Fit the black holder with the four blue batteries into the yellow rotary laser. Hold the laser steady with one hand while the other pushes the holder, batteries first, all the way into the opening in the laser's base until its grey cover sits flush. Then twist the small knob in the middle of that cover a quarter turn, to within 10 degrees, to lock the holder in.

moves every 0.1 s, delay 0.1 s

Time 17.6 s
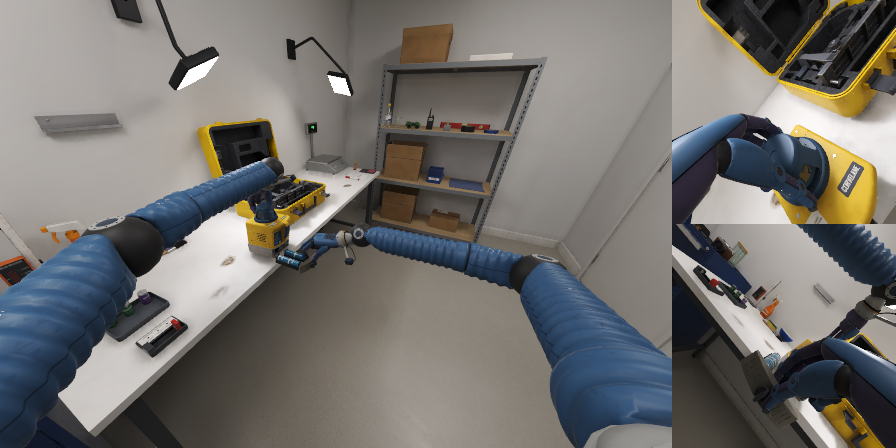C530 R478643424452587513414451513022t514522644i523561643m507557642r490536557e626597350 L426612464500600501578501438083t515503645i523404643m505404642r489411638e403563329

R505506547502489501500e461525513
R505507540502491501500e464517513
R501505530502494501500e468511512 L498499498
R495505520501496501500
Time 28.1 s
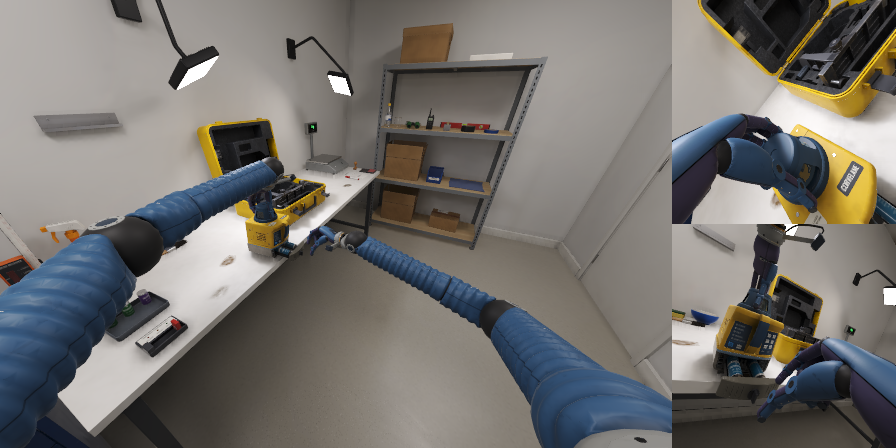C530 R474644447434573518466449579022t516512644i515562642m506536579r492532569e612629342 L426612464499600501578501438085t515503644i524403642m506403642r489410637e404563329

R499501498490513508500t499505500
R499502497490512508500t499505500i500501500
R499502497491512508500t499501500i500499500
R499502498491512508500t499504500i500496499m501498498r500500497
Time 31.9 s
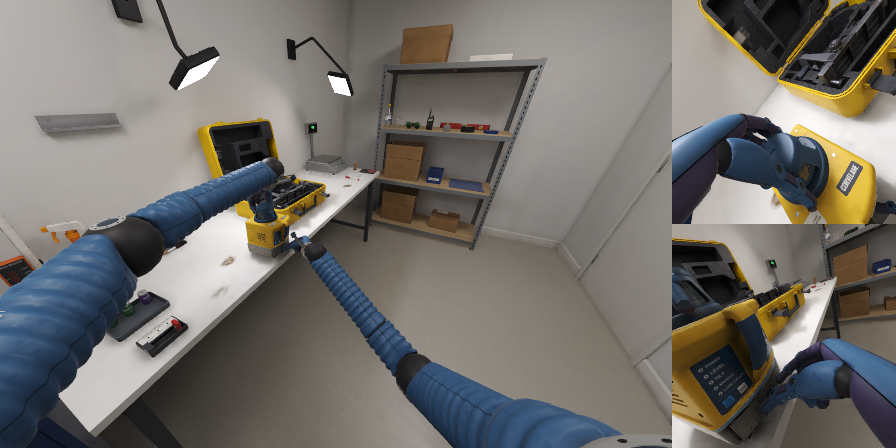C530 R446651455417546531536502593018t516517644i515565642m506535579r492532571e557664326 L426612464499600501578501438085t515503645i523403642m506403642r489410637e404563330

R497498499e497498502 Li498525499m500515498r501503500
Rt498499500
hold
R500498498500500501500i501499501m500499501
R505498496501499503500t498501500
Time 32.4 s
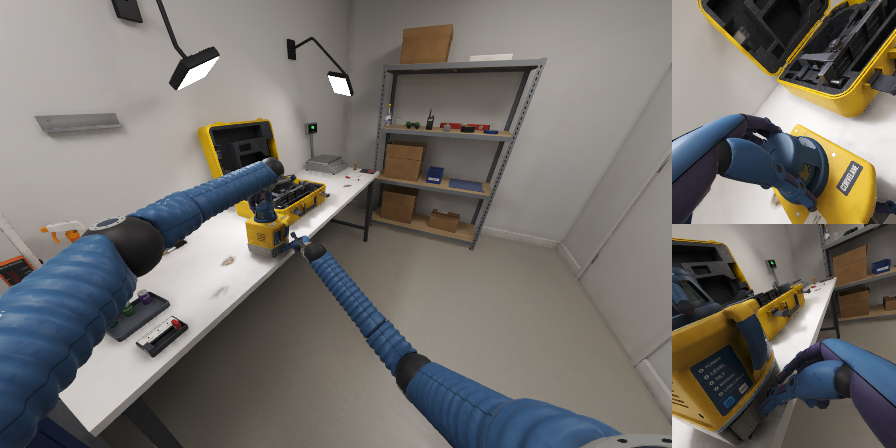C530 R446651456417547531536502593018t515516644i515564642m506535579r492532571e557664326 L426612464499600501578501438085t515503645i523403642m506403642r490410637e404563330

R506498495t497501499
R504498497t498502500
Rt499502500
hold
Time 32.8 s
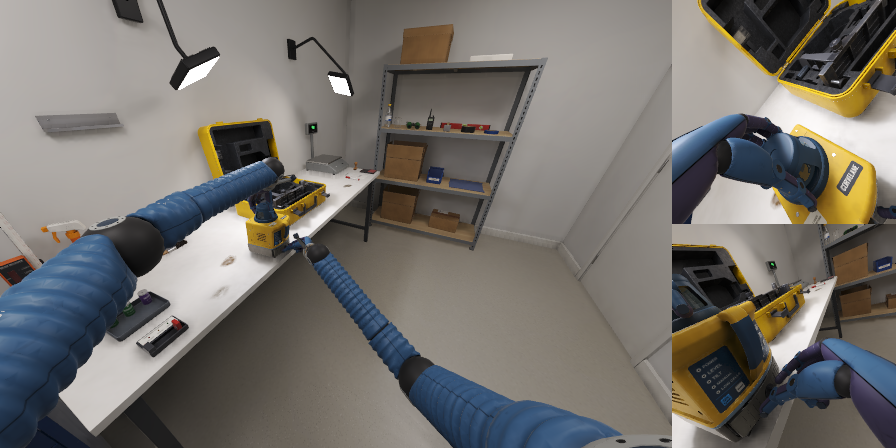C530 R448651454416544531535502594017t515517644i516564643m506535579r492532571e559665325 L426612464499600501578501438085t515503645i523403642m506403642r490410637e404563330

Ri499500499 L499499499
Rt499502500
hold
L499499498
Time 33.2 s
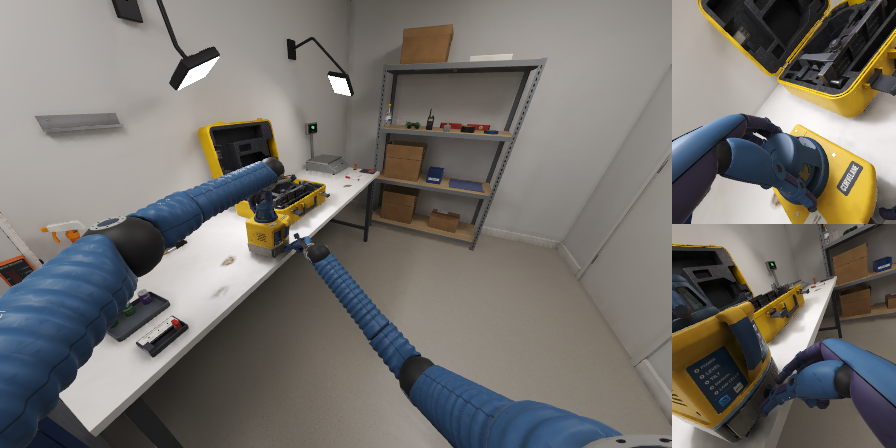C530 R448651455416544531535502594017t516518644i515564642m506535580r492532571e559665325 L426612464499600501578501438085t515503644i523403642m506403642r490410637e405563330

Rt499501500
hold
hold
L500499499
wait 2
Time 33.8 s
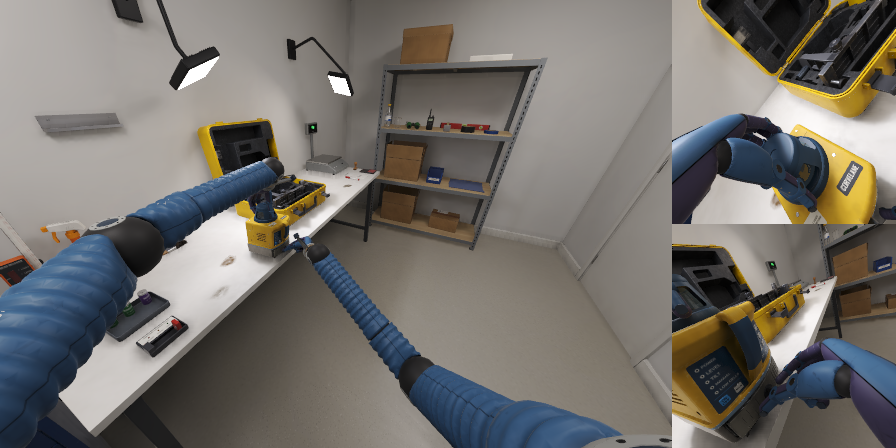C530 R448651454416544531535502594017t516518644i515564642m506535580r492532571e559665325 L426612464499600501578501438085t515503644i523403642m506403642r490410637e405563330

R499498499
R497499500 L499499498
R495499501
R495498501
R496498500
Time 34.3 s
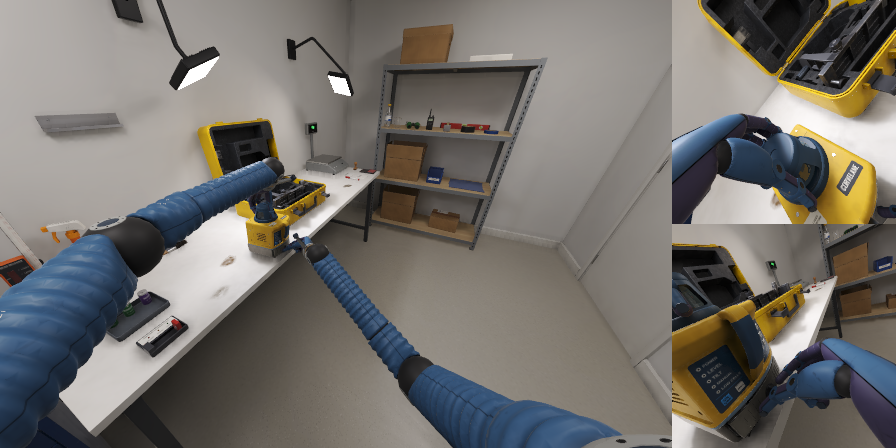C530 R447651455416544531535502594017t516518644i515564642m506535580r492532571e558665325 L426612464499600501578501438085t515503644i523403642m506403642r490410637e405563330

R498498499
hold
Rt498502500
Ri501500501 L500499498
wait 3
Rt499501500
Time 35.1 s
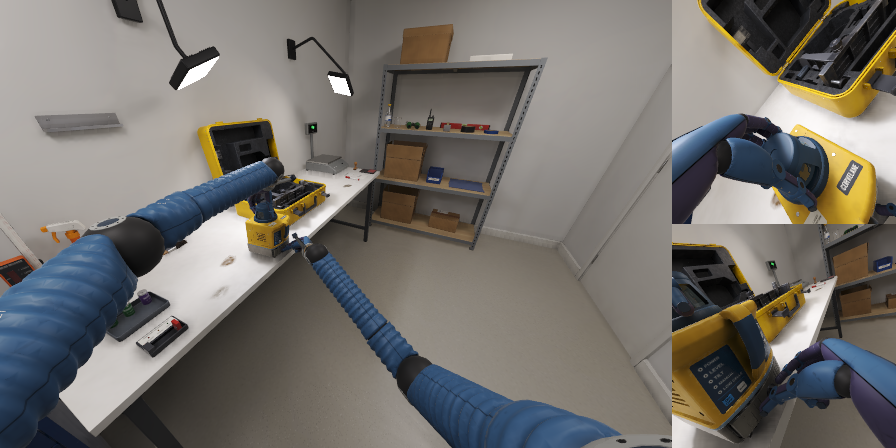C530 R447651455416544531535502594016t516518645i515564643m506535580r492532571e557665325 L426612464499600501579501438085t515503645i523403642m506403642r490410637e405563330

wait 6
Ri500500499
hold
hold
hold
hold
hold
Rt498502500
hold
hold
Rt498502500
Ri499500501
Rt497502500
hold
Lt501471503i499525499m501515498r500502500
hold
hold
Rt499501499
Rt500501500i501500500
hold
Rt499500500
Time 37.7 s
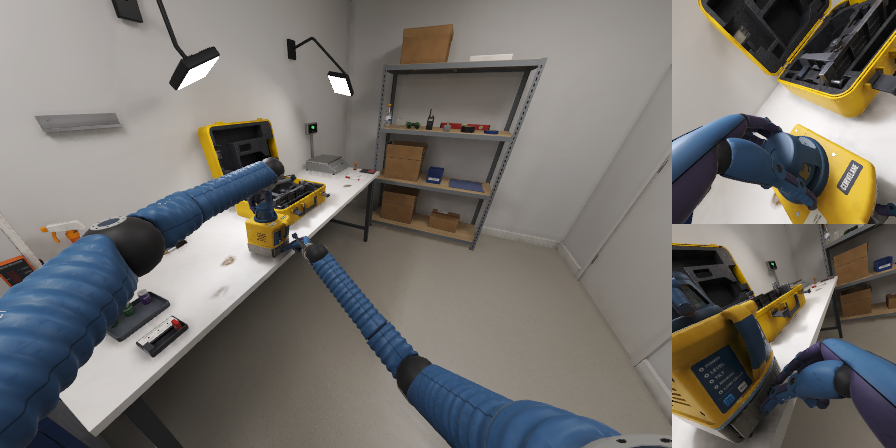C530 R447651455416544531535502594016t516519644i515564642m506535579r492532571e557665325 L426612464499600501579501438084t516501645i523402642m506402642r489410637e405563330

hold
Lt500472503m500516498r500503499
hold
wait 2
Li498525498r500501500
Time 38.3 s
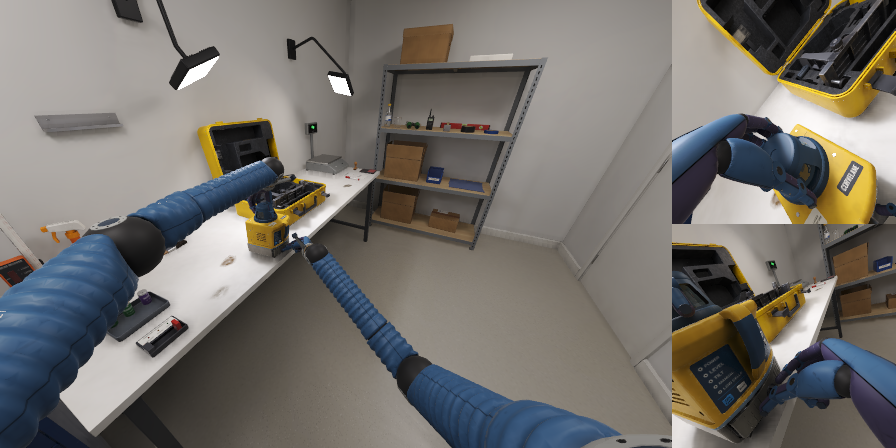C530 R447651455416544531535502594016t516518645i515564642m506535580r492532571e557665325 L426612464500600501579501438082t516500646i523403643m506403642r489410636e405563330

hold
Rt498501500
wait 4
Rt499501500
hold
hold
hold
Lt499474502
Rt498501500
R499497499500500501500i499500500
R499498499496501502500
R499498499492502503500
R499498499488504504500e496493509
R499497500485505506500i501500500e501489514
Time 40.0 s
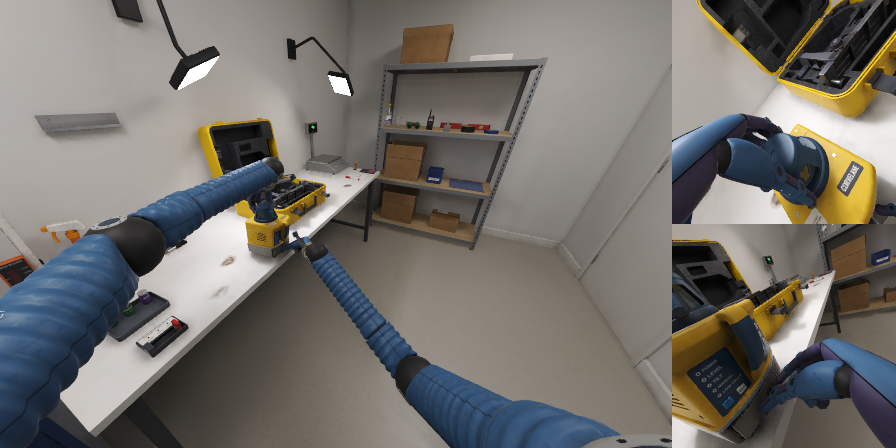C530 R447651455415544530537508593016t515518645i514564642m506535580r492532571e556665325 L426612464500600501579500438082t515500646i523403642m506403642r489410636e405563329

R500497500483506506500t498502500
R500498500482506506500e489492510
R499497499482506506500e493489513
R499497500482506506500e499485517
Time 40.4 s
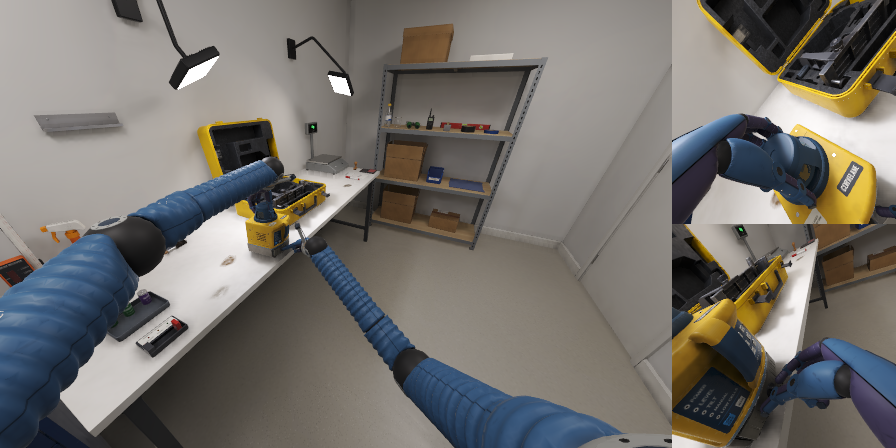C530 R447651455414543526542532585017t514518644i515564642m506535580r492532571e555662328 L426612464500600501579500438082t515500646i523403642m506403642r489410636e405563329

R499496500482505505500t500502500
R499497500482505504500
R499497500482506504500e491487514
R498497500482507504500t501503500e498484517
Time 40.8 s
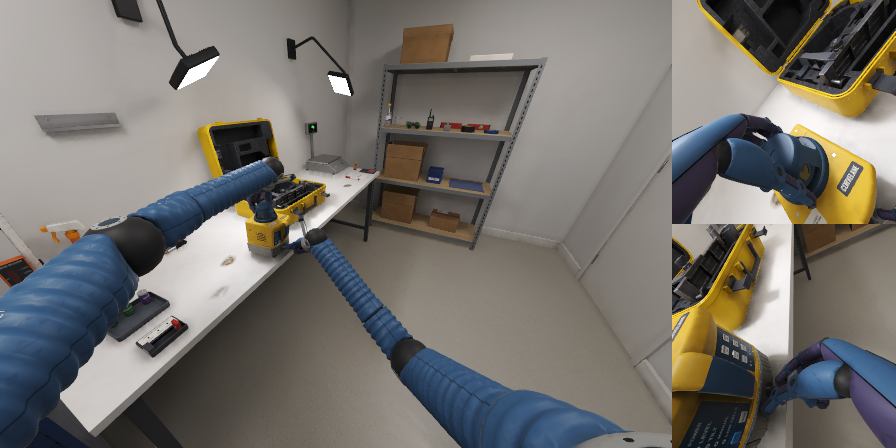C530 R447651455412542522544555570016t513518644i515564642m506535580r492532571e553658333 L426612464500600501579500439082t515500646i523403642m506403642r489410636e405563329

R499496501483509504500t502503499m500499501
R499497500484510504500m500499502e487490509 Lt500475502r501502501
R498497500484511504500t504502499e490488510
R497497500484511505500e494486513
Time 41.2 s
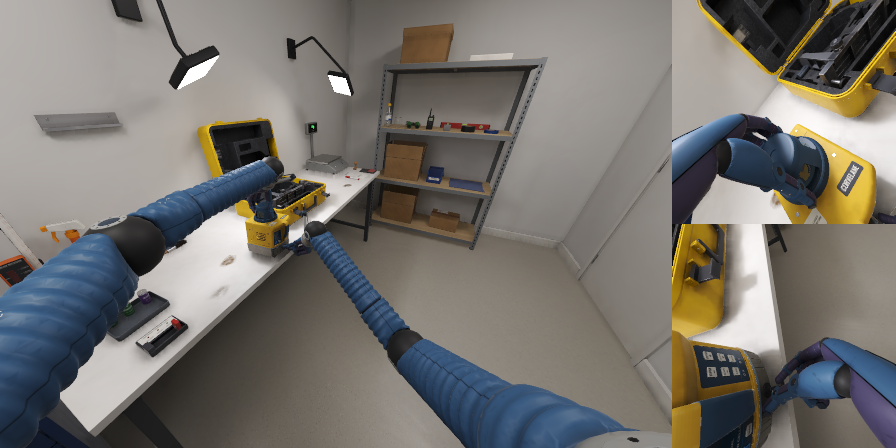C530 R447651454412542522547573549014t512521644i515564642m506536580r492532571e552654337 L426612464500600501579500439082t515500646i523403642m506403642r489410637e405563329

R497498500484511506500t505499499m500499502
R496499500484510506500t506496499e492490509
R495498500484510507500t506495498m500499502e496488511
R496498501485511507500t506493498e493490509
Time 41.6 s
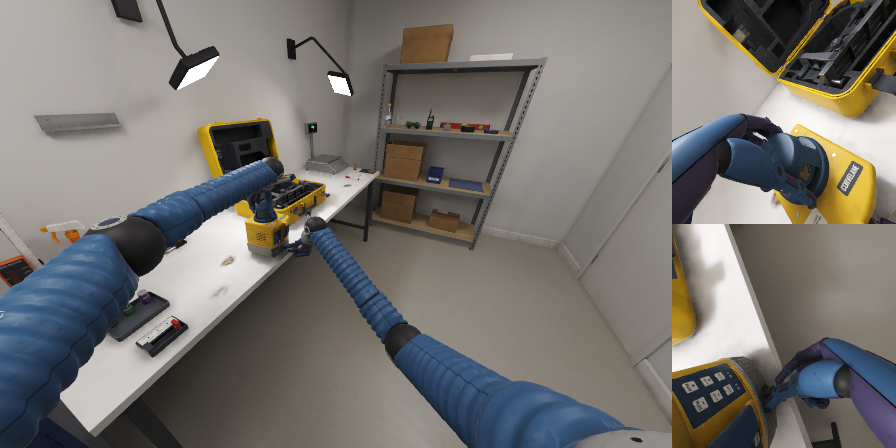C530 R447651454412540526546585525011t513524644i516564642m505536580r492532571e551651340 L426612464500600501579501439082t515500646i523403642m506403642r490410637e405563330

R496499500485510507500t504492498
R497499500485510507500t504490498
R497499500484510508500t504489498
R497499500484509508500t504488498 L502499497
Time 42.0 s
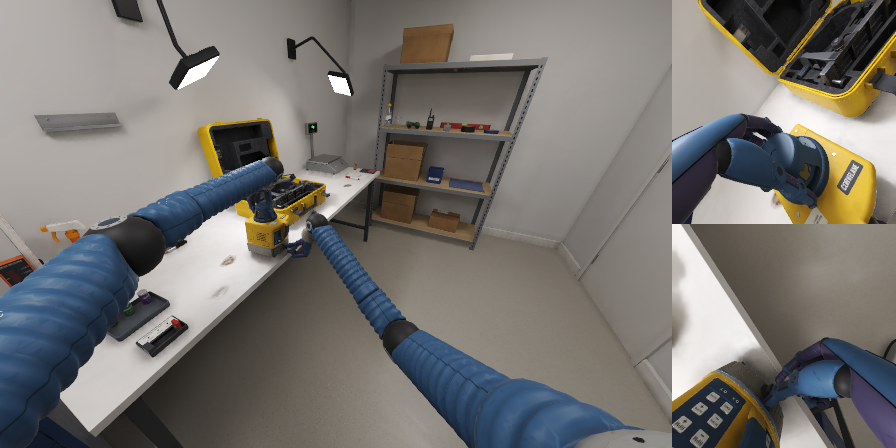C530 R447651454412536530538593500010t515525644i516565642m505535581r492532571e549649341 L426612464500600501579501439082t516500646i523403642m506403642r490410637e405563330

R497498501484508507500t504487498
R498498501483508507500m500500501 Lt498476502i498526499
R498498501483507507500t504487498
R497497501483507507500t504487498
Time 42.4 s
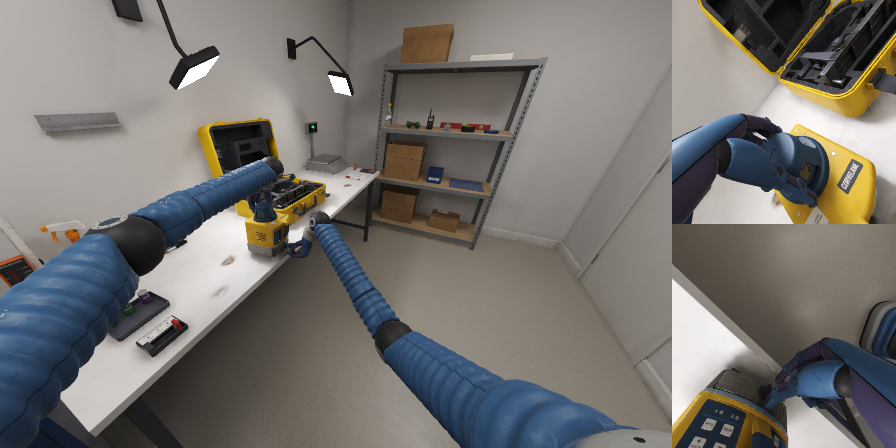C530 R447651454412534532526593475013t515522644i516565642m505535581r492532571e543649341 L426612464500600501579501439082t517500646i523403642m506403642r490410637e405563330

R498497502483507508500t504487497 Lt496477501m501515499
R498497502483507508500t504486497
R498497501486505506500
R499498501489504504500t504485497
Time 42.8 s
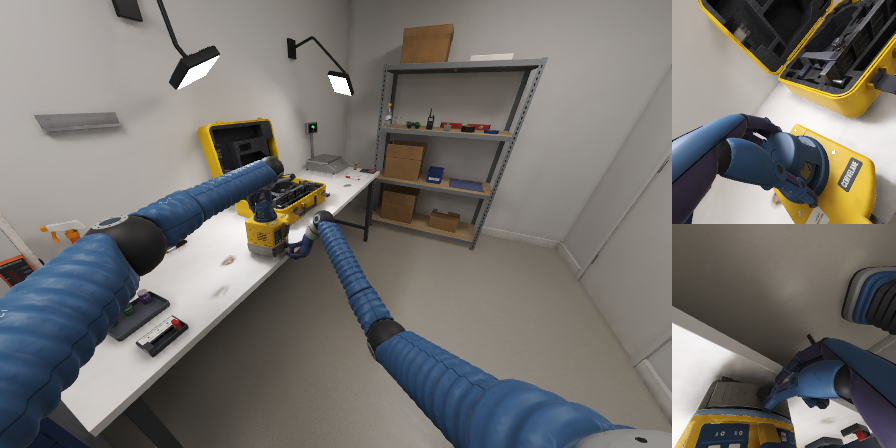C530 R447651454411532533513586451013t515522644i516565642m505535582r492532571e538648341 L426612464500600501579501439083t517500646i523402642m506402642r490410637e406563330

R502498501494503503500t504484497 Lt494476502r500504499
R504498500
R504498500t503484497
Lm501516498r501502500
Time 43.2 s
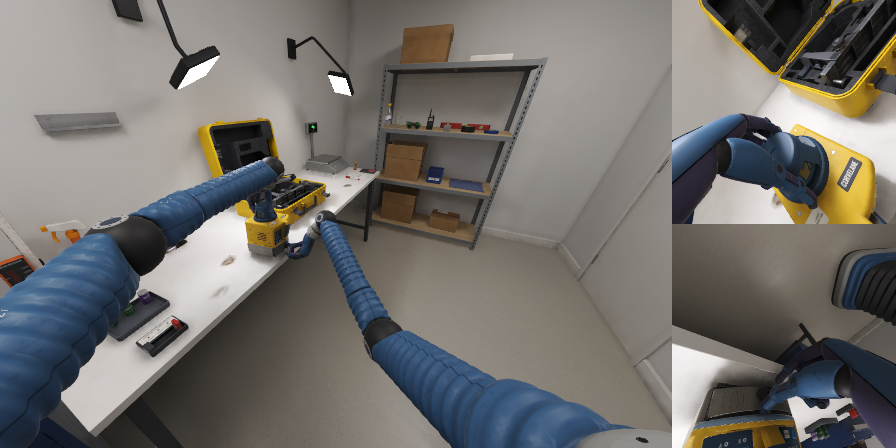C530 R448651454411531533508581443016t518519645i516565642m505535582r492532571e536647341 L426612464499600501579501439084t516501645i523402643m506402642r489410637e406563330

R501497500t499487497
hold
Rt498489498m501500500
R500497500500500500500t498493498i500498500
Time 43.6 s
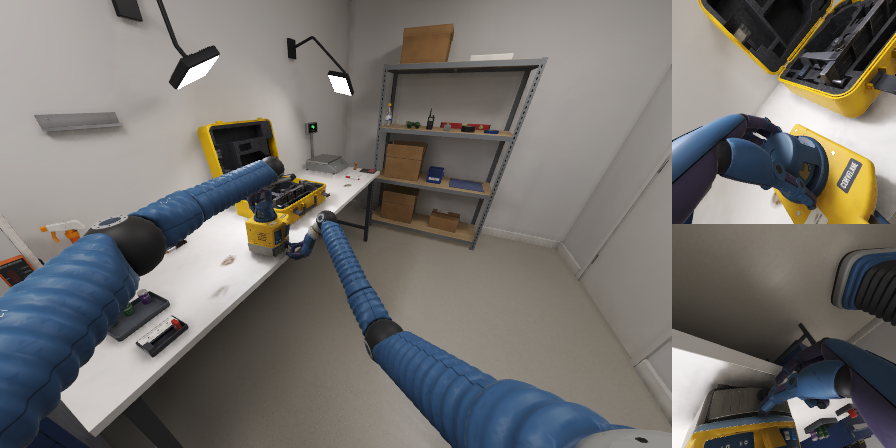C530 R449651454411531533507581442018t518517644i516564642m506535582r492532571e537648340 L426612464500600501579501439084t515501645i523402643m506402642r489410637e406563329

Rt498498499i500495500
Rt498499499 Lr500504500
R499497500t498499499i499495500
Rt498500499
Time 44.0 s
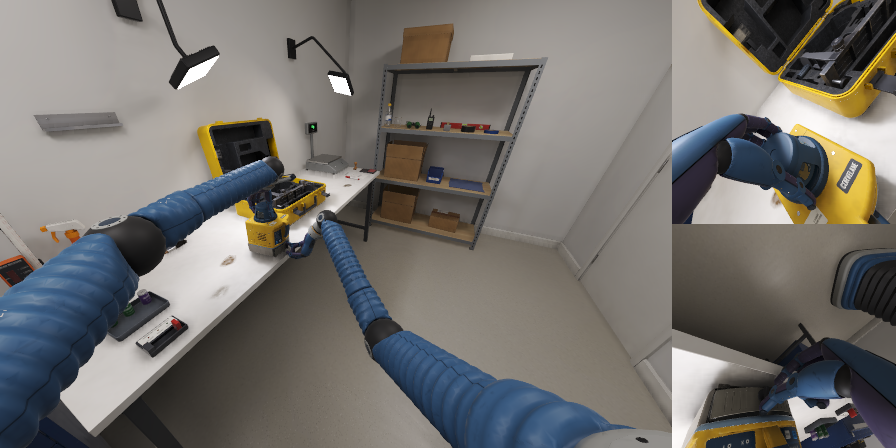C530 R449651454411532533508581442014t517519644i516560642m506535582r492532571e537647341 L426612464500600501579501439084t515501645i523402643m506402642r489410637e405563329

Rt499504500i500496499m500500498r500500498
Rm500500497r500500496
R499499499
Rt499502499r500500496
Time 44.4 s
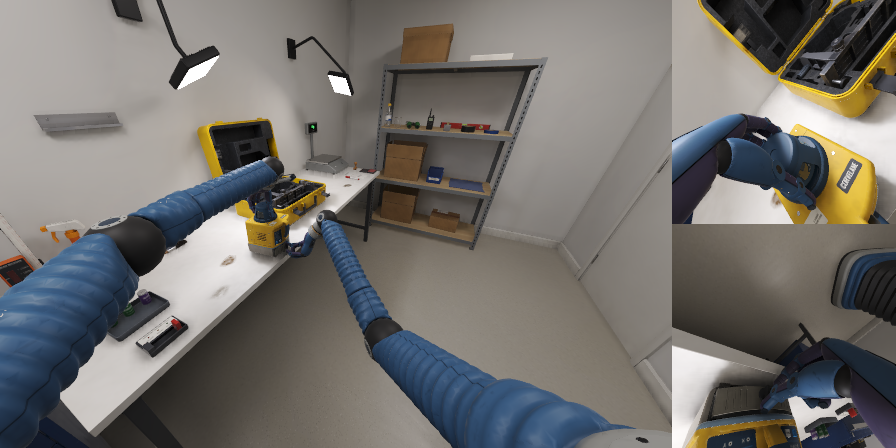C530 R449651454411531533507581442010t516521644i515556642m506535580r492532568e536647341 L426612464500600501579501439084t515501645i523402643m506402642r489410637e405563329

Rm501500498r500501497
hold
Rm500500498r500501499
hold
Rr500500499
Rm500500498
Rt500500499
hold
hold
Rm500501498
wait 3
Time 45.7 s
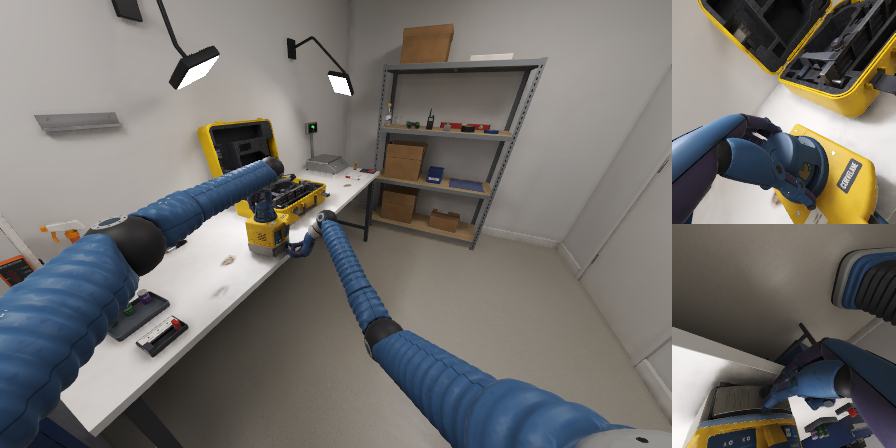C530 R448650454411531533507581442008t516523644i516556642m506536579r492533564e536647341 L426612464500600501579501439084t515501645i523402643m506402642r489410637e405563329

hold
hold
Rt500500498
hold
hold
Rm500501499
Lt498477502r501503500
hold
hold
L501499497
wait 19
R502500497
R506499496
R511495494501499498500
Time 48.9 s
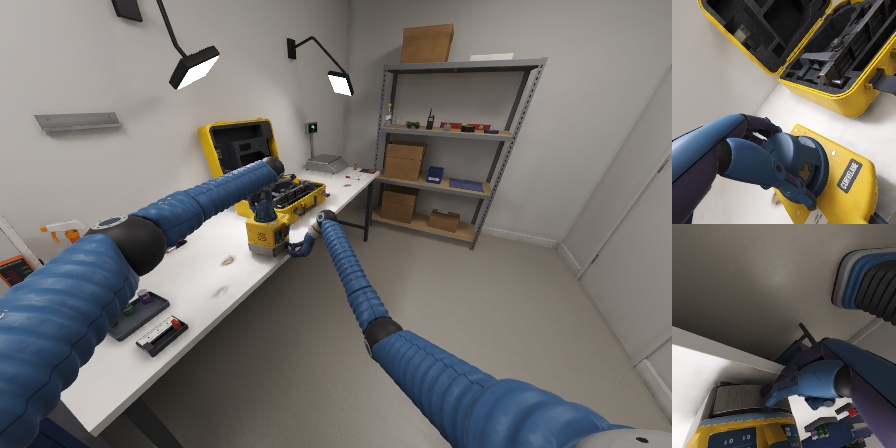C530 R449650454411531533507581442007t516524644i516556642m506537579r492533564e536647341 L426612464500600501579501439084t515502645i523402643m506402642r489410637e405563329

R515490493502498495500e513498504
R518483492504497490500t500501498i500495499e517493509
R519477493505496486500t499500498e524486516
R516478493505496487500t499498498i500500501m500499503r500499507e526483518
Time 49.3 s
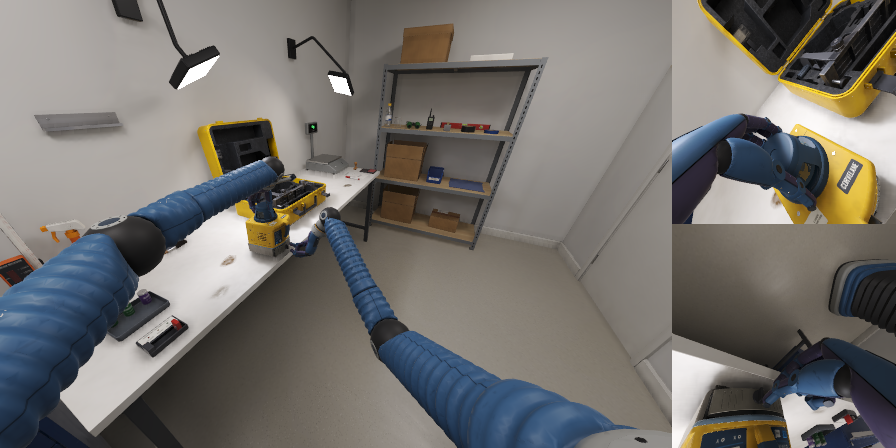C530 R455648452413537532514582445002t517529644i516555641m506538578r492533564e542648341 L426612464500600501579501439084t515502645i523402643m506402642r489410637e405563329

R512484495504496490500i499503501e520485514
R505490497m500499503e508490508 Lt499476503
R501496498m500499503
hold
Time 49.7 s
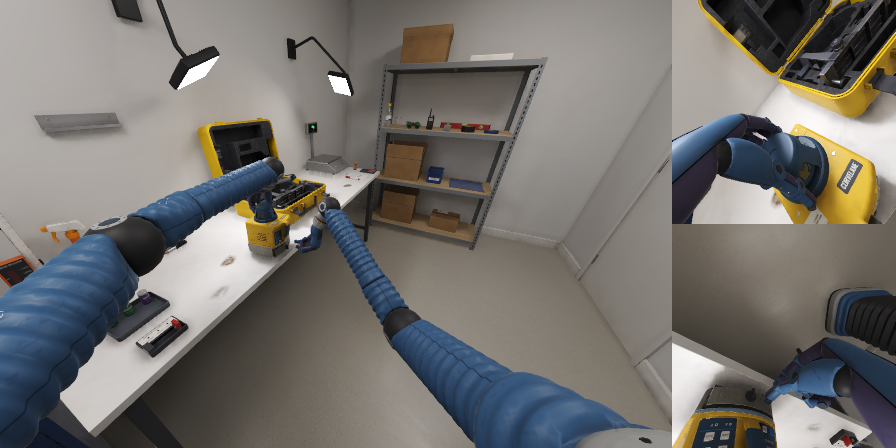C530 R460642450417547530529582451000t518533644i515555642m506537581r492532570e550643346 L426612464500600501579501439084t515501645i523402643m506402642r489410637e405563329

Rm500499503
hold
R499498499502499499500t498492499i500501500
R499498499506497498500t498489499i500504500
R498499499510495496500
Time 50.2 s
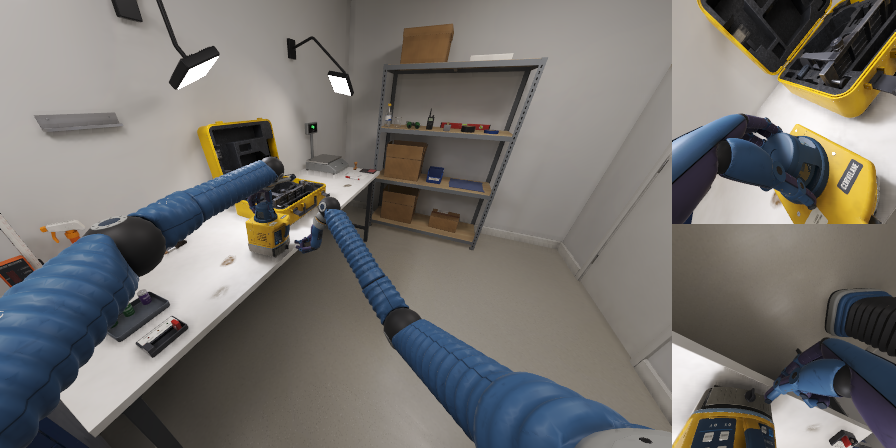C530 R460642450417547530529582452000t517533644i515556642m506536584r492532570e550643346 L426612464500600501579501439083t515501646i523403643m506403642r489410637e405563329

R497501499513493495500
R497501500515492495500
R497501500516491495500t499494499
R497500500517491495500
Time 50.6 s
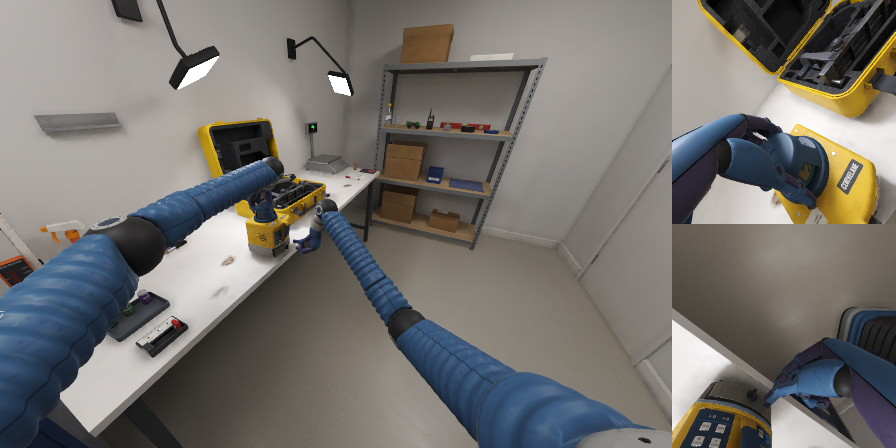C530 R459643450417547530538587469004t517529644i515560642m506536584r492532570e554644346 L426612464500600501579500439083t515501646i523403643m506403642r490410637e405563329

R497500501517491494500
R497500501516491494500
R496501500516491495500t499495500
R497501500516491495500
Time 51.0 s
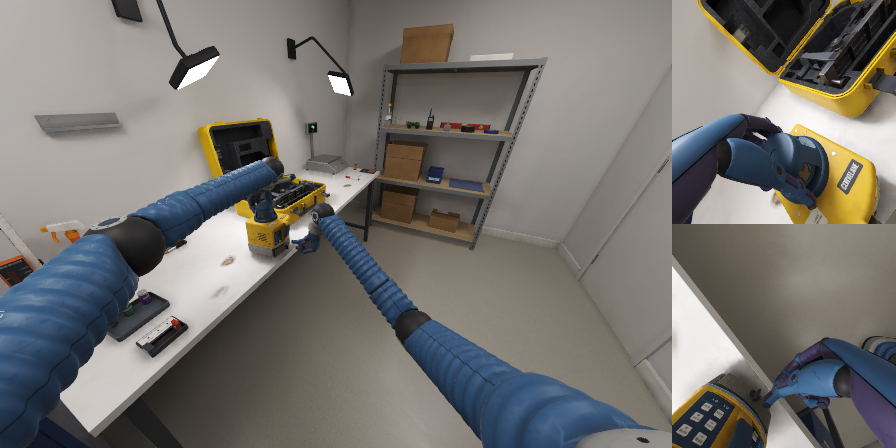C530 R458644451417547530548588496005t517528644i515560642m506536584r492532570e559644346 L426612464500600501579500439083t515501646i523403643m506403642r490410637e405563329

R498501500516491495500
R497501499516491495500t499497500
R497501500516491495500t499498500m501500500e513500499
R497500500517491495500
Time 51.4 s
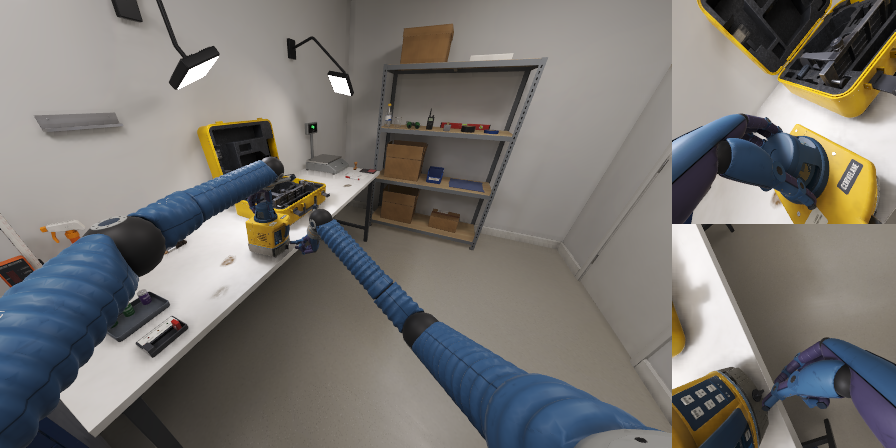C530 R457645452416546530553582522008t516524644i515560642m506536584r492532570e564645345 L426612464500600501579500439083t515501646i523403643m506403642r490410637e405563329

R497500500517491495500
R497502500516492494500
R497501500516492495500
R496501500516491495500 Lt500477502
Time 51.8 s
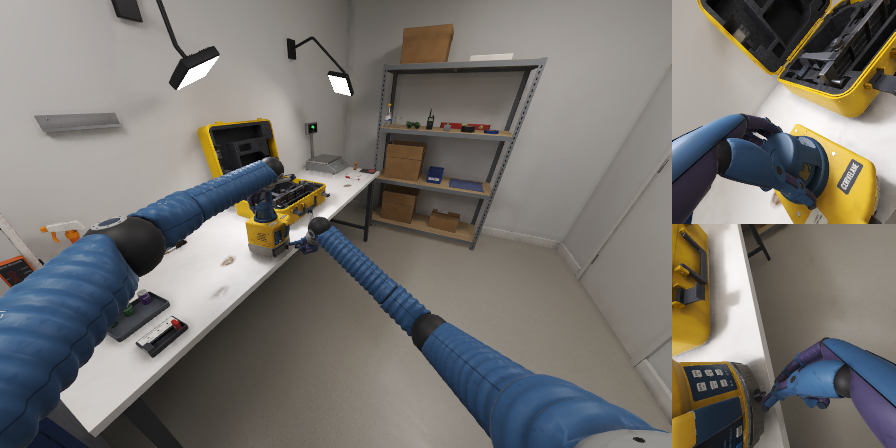C530 R456647452416546530555569547009t517524644i515560642m507535585r492532570e570646344 L426612464500600501579501439083t515501646i523403643m506403642r490410637e405563329

R497501501517491495500
R497501500517491495500e511499499
R497501500516491495500
R498500500516491495500
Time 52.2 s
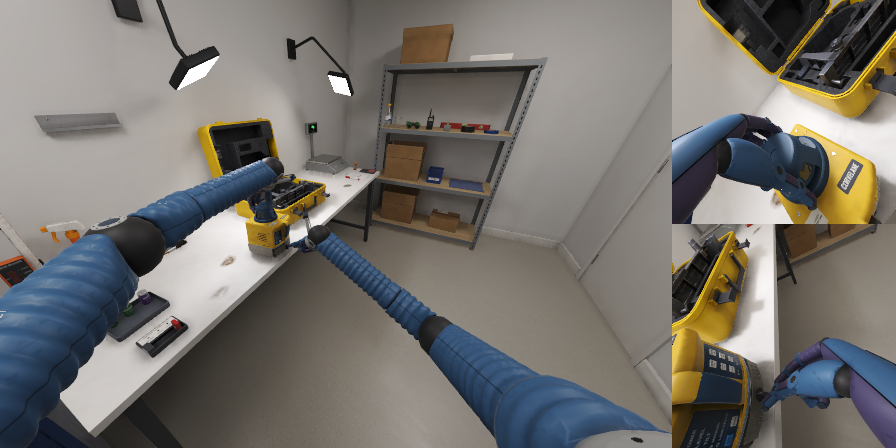C530 R454648453416545529552552568009t517524644i515560642m507535585r492532570e575646343 L426612464500600501579501439084t515501645i523403643m506403642r490410637e405563329

R497500500516491495500
R496501500516491495500
R497500501517491495500
R497501500517491495500
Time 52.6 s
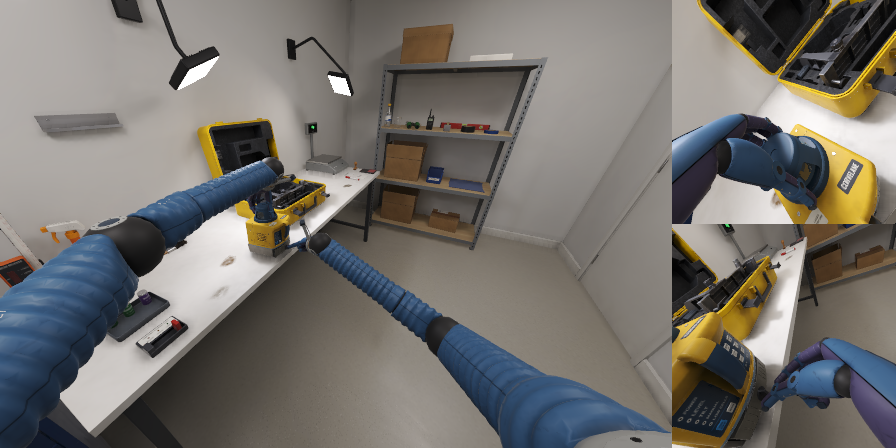C530 R453649454416545529545530584009t517524644i515560642m507535585r492532570e580646342 L426612464500600501579501439084t515501645i523403643m506403642r490410637e405563329

R497501500516491495500e508498501
R496501500514493495500
R495500501511495497500
R493499501507496498500
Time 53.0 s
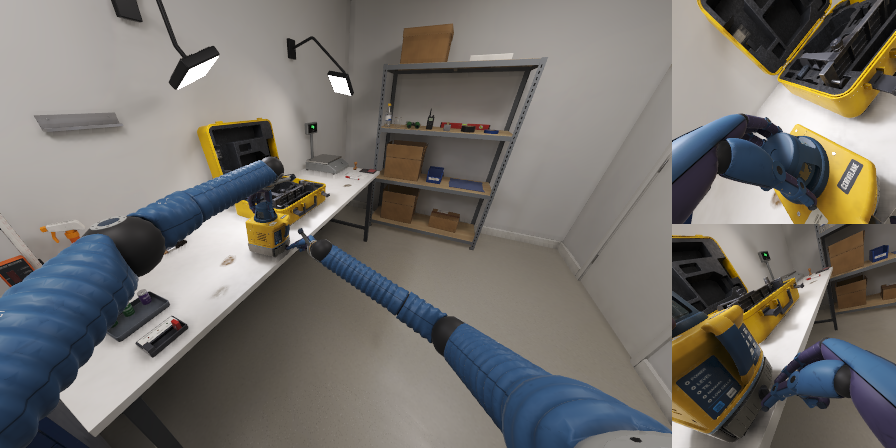C530 R452650454416545528535507593009t517524644i515560642m507535585r492532570e583645341 L426612464500600501579501439084t515501645i523403643m506403642r490410637e405563329

R492499502
R491499502
R491499502
R492498501
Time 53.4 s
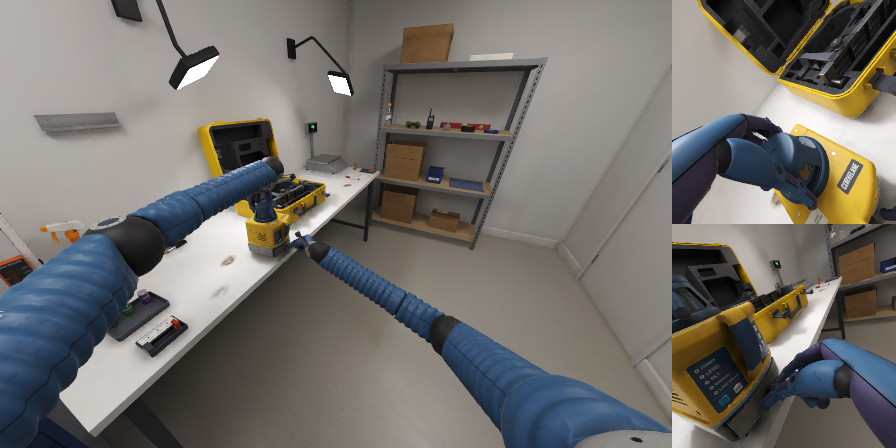C530 R449650455415545528532501595009t517524644i515560642m507535585r492532570e581645342 L426612464500600501579501438084t515501645i523403643m506403642r490410637e405563329

R493498501
R494498500t498499500
hold
Rt497499500i500501501
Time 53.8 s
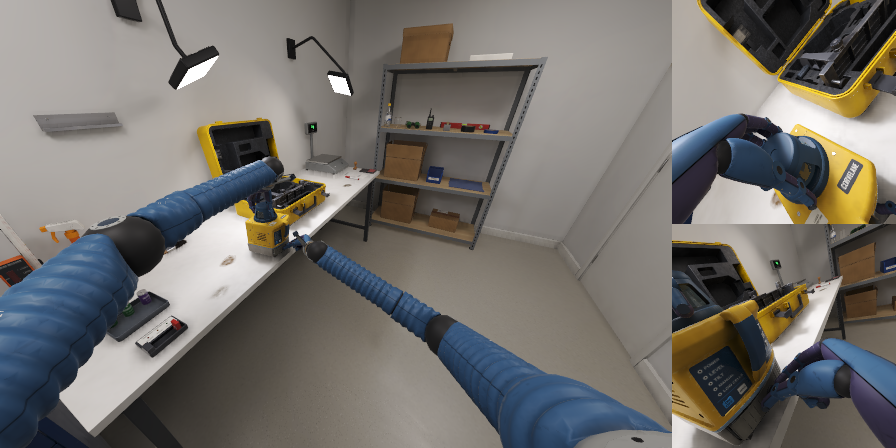C530 R447650456415545528532501595009t516523644i515559641m507535585r492532570e579645343 L426612464500600501579501439084t515501645i523403643m506403642r490410637e405563329

L501499497
hold
R497498498t497499500i501502501
R501498497500500501500
R504499496t497501500i500500501m500500498
R504499496t499505499i500496500m500500497
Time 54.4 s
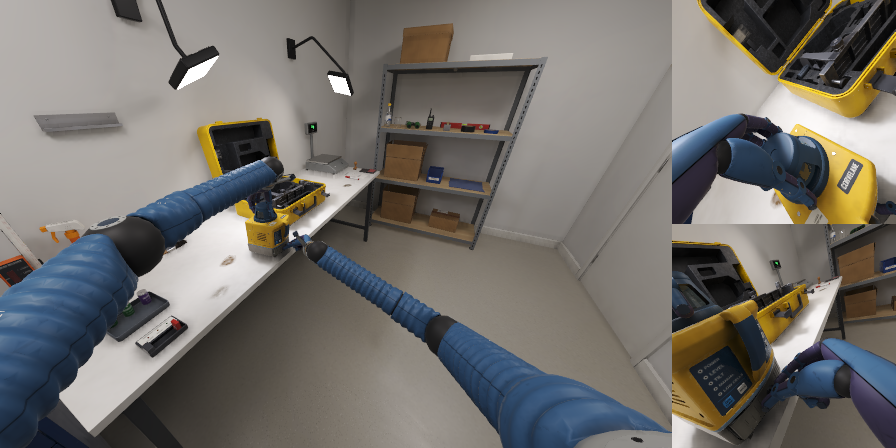C530 R447650456415545529533501595009t516523645i515560642m507535585r492532570e579646342 L426612464500600501579501439084t515501645i523403643m506403642r490410637e405563329

Ri500495500
Rt500503500i500496499m500500497 L501499497
R500498499t500507500i501492497m500500497r500500498e498498502
Rt499500500i500499500m500499498r500499500e498498502
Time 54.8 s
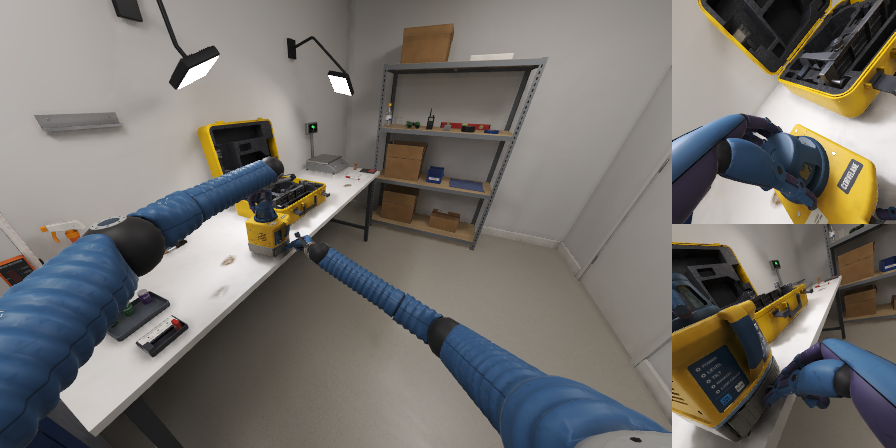C530 R448651455415545529532501595002t516529644i515556642m507535583r492532570e581646341 L426612464500600501579501439084t516501645i523403643m506403642r490410637e405563329

hold
R497498499r500500501 Lt499477502m500516499
R496498500i499501501
R494498500
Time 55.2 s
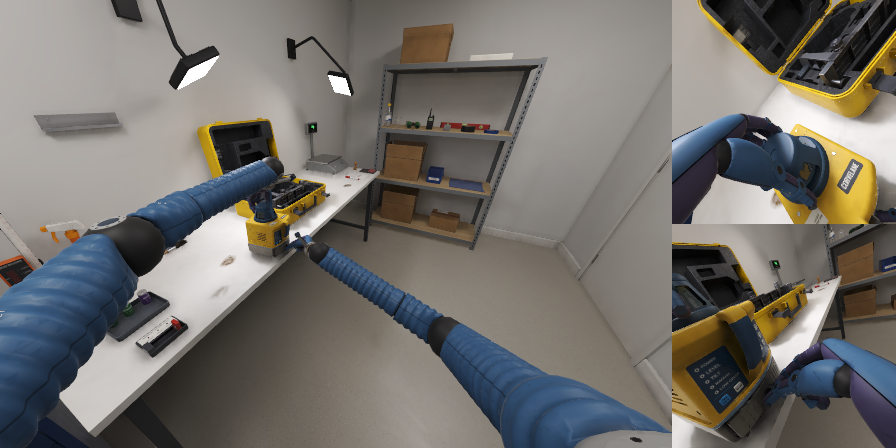C530 R448651455415545529532501595001t516529644i516554642m506535582r492531570e581646342 L426612464500600501579501439084t516501645i523402643m506403642r490410637e405563329

R494498500i499502501 L501499498
R494498500
Rt499502500i500501501
Rt499505499i500497501 L501499497
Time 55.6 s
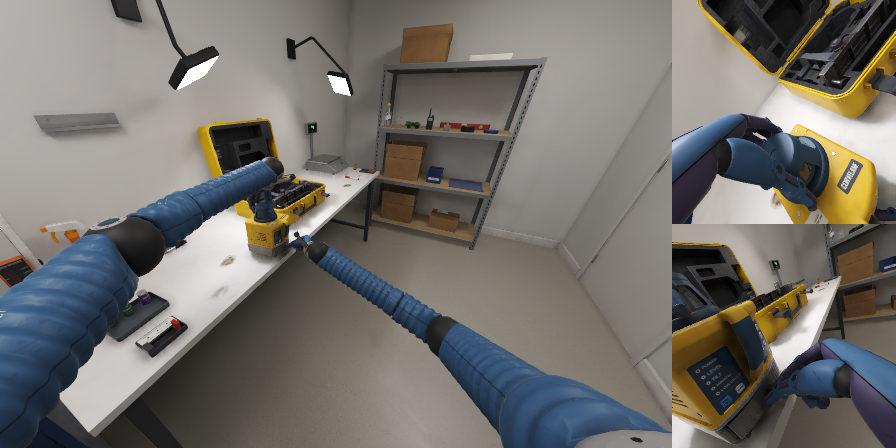C530 R447651456415545529533501594001t515528644i515552641m506535582r492532570e579646342 L426612464499600501579501439084t515502645i523403643m506403643r490410637e405563329

R495498499
Ri500497501
Rt500499500i500495500
hold
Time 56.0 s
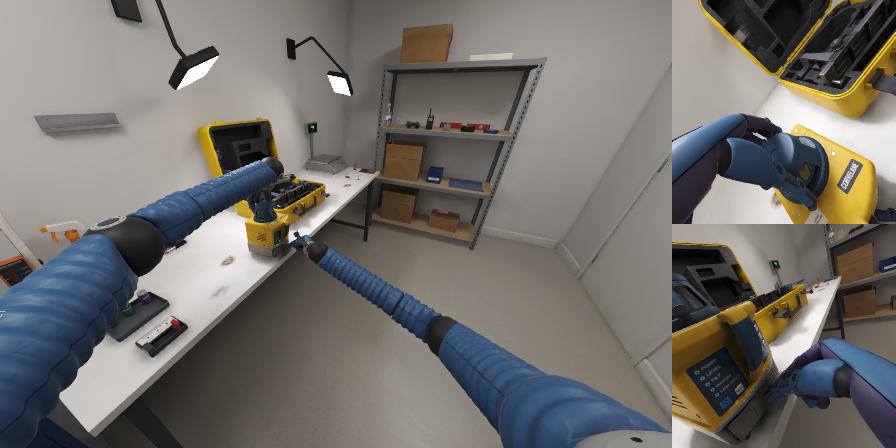C530 R448650456415545529533501594000t515530644i515551642m506535582r492532570e579646342 L425612464499600501579501439084t516502645i523402643m506403643r490410637e404563329

Rt500503500i501497499
Rt500513499i502492496m500499496r500500498
Rt501521498i503486493r500500496
Rt501523498i503484493
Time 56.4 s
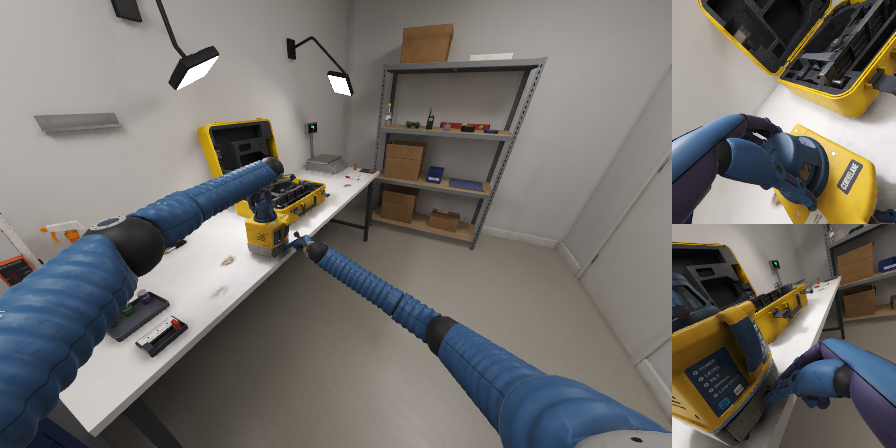C530 R447651456415545529533501594000t515530644i515548642m506535582r492532570e579646342 L425612464499600501579501439084t515502645i523402643m506403643r490410637e404563329

Rm500500496r500500496
Ri502484493r500501496
Ri502484492m500500496
Rm500500496r500501497
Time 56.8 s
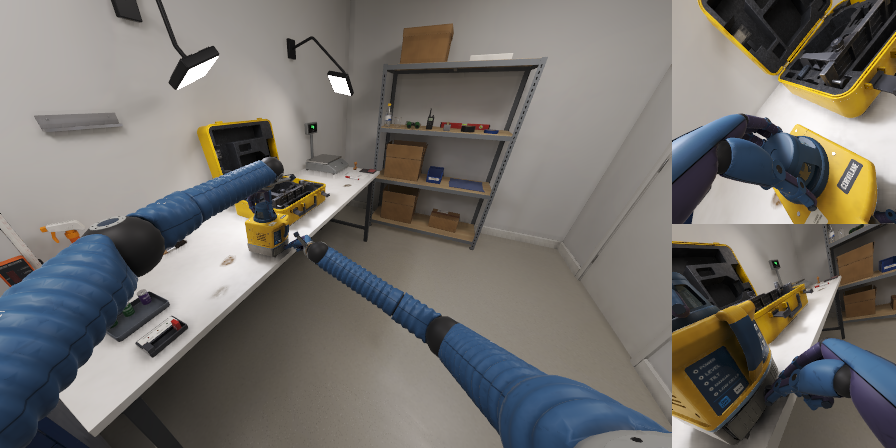C530 R447651456415545529533501594000t515532644i516548642m506536580r492532564e579646342 L425612464499600501579501439084t515502645i523402643m506403643r490410637e404563329

Rr500501497
R495497499
R495497499498501501500m500500496r499501497
R495497499495502503500
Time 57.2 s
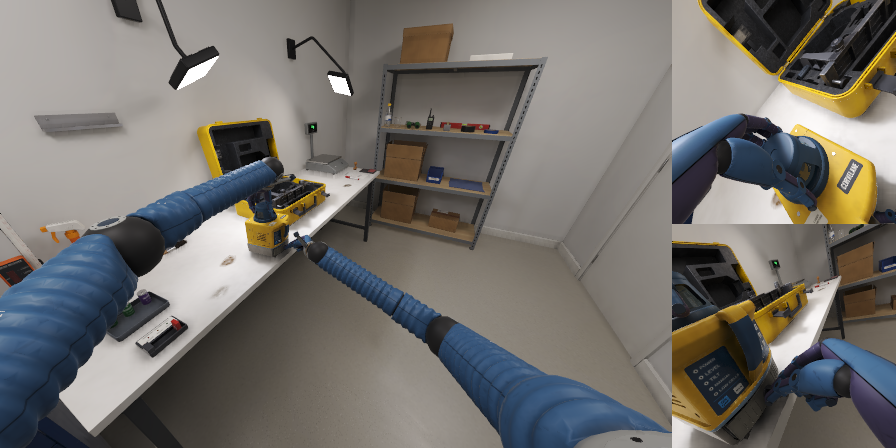C530 R447651456415545529533501594000t516532644i517548641m506536579r492533561e579646342 L425612464499600501579501439084t515502645i523402643m506403643r490410637e404563329

R495497500490503504500t501520498r500502498 L501499497
R495497500486505506500e490495507
R495497500483506506500e488494507
R496497500482506506500t503520498i501485493m501500496
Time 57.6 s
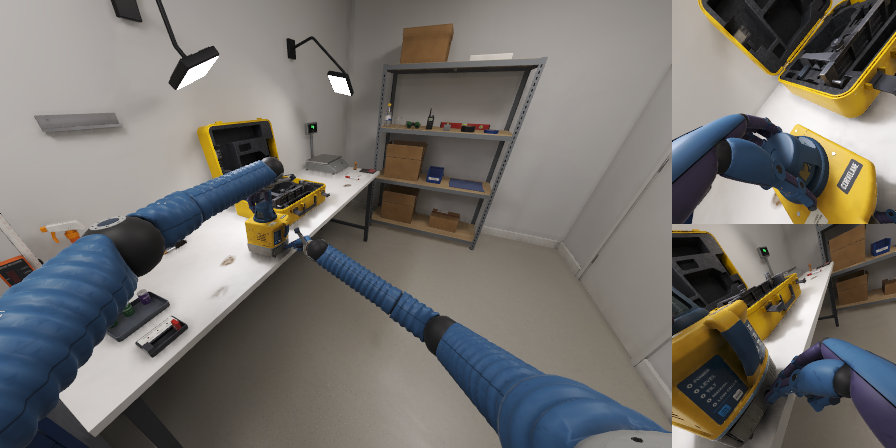C530 R447651456414544527537515592000t515532644i517548641m506536578r491535558e578645343 L425612464499600501579501439084t515502645i523402643m506403643r490410637e404563329

R496497500482505506500
R496498500482505506500
R496497500481506506500
R496497500481506505500
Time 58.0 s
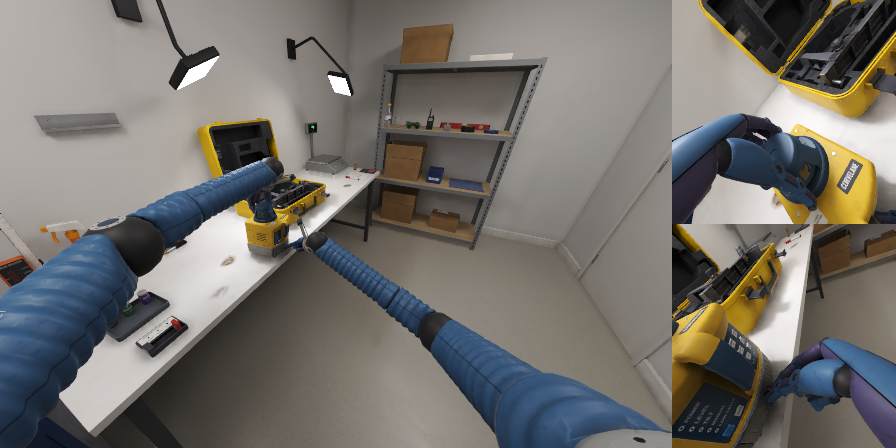C530 R447651456413543523542541581000t515532644i517548642m506536578r491535558e574644344 L425612464499600501579501439084t515502645i523402643m506403643r490410637e404563329

R496497500482506504500e483493508
R496498500482507504500e483493508
R496498500484507504500
R496497499487507503500t505519498i501483492
